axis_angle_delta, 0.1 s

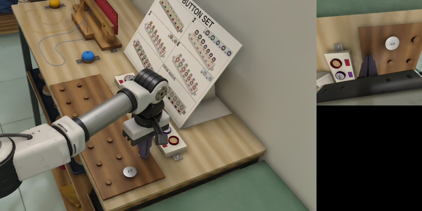R 762 -19 27, 1 1 -100, -81 -59 -1, 1. Camera 716 -663 774, 8 74 -67, 100 -2 10

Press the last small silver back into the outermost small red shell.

position: 0.0 0.0 0.9; gripper: 0.0
